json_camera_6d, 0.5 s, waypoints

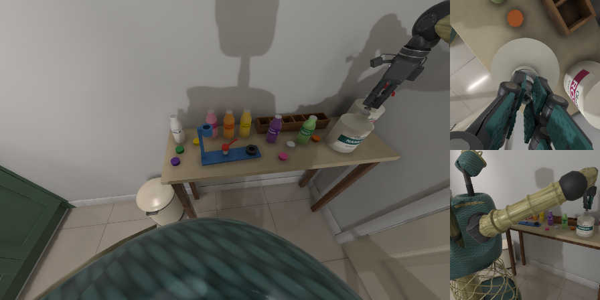R 565 -185 569, 0 67 74, 70 -53 48, 10. Base. Camera 536, 0 -66 -75
{"arm": {"position": [0.565, -0.185, 0.569], "rotation": [-0.715, -0.519, 0.467, 0.699, -0.529, 0.481], "gripper": 0.010}, "base": [0.000, 0.000, 0.000]}

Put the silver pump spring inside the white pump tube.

{"arm": {"position": [0.565, -0.177, 0.579], "rotation": [-0.715, -0.520, 0.467, 0.699, -0.531, 0.480], "gripper": 0.007}, "base": [0.000, 0.000, 0.000]}
